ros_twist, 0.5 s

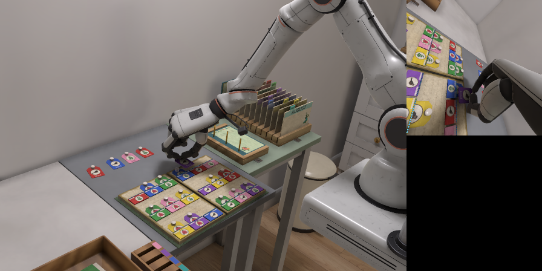R 662 129 46, 27 1 -96, 44 89 13, 0, tips 25 52 155, 26 79 158, 9 64 89, -14 61 79, -31 60 72. Base. Camera -253 1001 825, 60 -64 -48, -69 -72 9

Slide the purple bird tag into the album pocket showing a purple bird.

twist: {linear: {x: -0.138, y: 0.031, z: -0.029}, angular: {x: 0.01, y: -0.04, z: 0.00}}
gripper: {position: 0.000}
thumb: {thumb_x: 0.000, thumb_y: 0.000, thumb_z: 0.000}
index: {index_x: 0.000, index_y: 0.000, index_z: 0.000}
middle: {middle_x: 0.000, middle_y: 0.000, middle_z: 0.000}
ring: {ring_x: 0.000, ring_y: 0.000, ring_z: 0.000}
little: {little_x: 0.000, little_y: 0.000, little_z: 0.000}
cmd_vel: {linear: {x: 0.000, y: 0.000}, angular: {z: 0.000}}
